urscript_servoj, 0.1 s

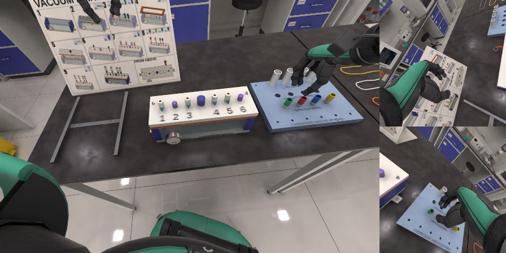R joints 109 59 -97 111 76 -56 31, 549 -156 928, 0 0 -100, 90 44 0, 25, tips 15 27 125, 24 67 125, 6 67 125, -10 41 66, -21 39 60. L joints 138 80 -103 104 99 -75 5, 507 351 1086, 0 0 -100, -94 34 0, 36, tips 15 -21 124, 24 -72 125, 7 -73 125, -10 -40 66, -22 -39 59. Torso joints 197. Base. Head 17 46. Camera 153 24 1232, 52 21 -83, 29 -96 -5
servoj([1.8975, 1.0255, -1.6999, 1.9365, 1.3216, -0.9691, 0.5477]) # right
rq_move(189) # right
set_thumb([0.015, 0.027, 0.125]) # right
set_index([0.024, 0.067, 0.125]) # right
set_middle([0.006, 0.067, 0.125]) # right
set_ring([-0.010, 0.041, 0.066]) # right
set_little([-0.021, 0.039, 0.060]) # right
servoj([2.4076, 1.4026, -1.7928, 1.8139, 1.7288, -1.3057, 0.0874]) # left
rq_move(159) # left
set_thumb([0.015, -0.021, 0.124]) # left
set_index([0.024, -0.072, 0.125]) # left
set_middle([0.007, -0.073, 0.125]) # left
set_ring([-0.010, -0.040, 0.066]) # left
set_little([-0.022, -0.039, 0.059]) # left
set_torso([0.197])
set_base([0.000, 0.000, 0.0000])
set_head([0.3004, 0.7999])

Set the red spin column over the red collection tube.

servoj([1.8521, 1.0533, -1.7161, 1.8904, 1.2718, -0.9326, 0.5487]) # right
rq_move(190) # right
set_index([0.023, 0.066, 0.125]) # right
set_little([-0.021, 0.039, 0.059]) # right
set_little([-0.021, -0.040, 0.059]) # left
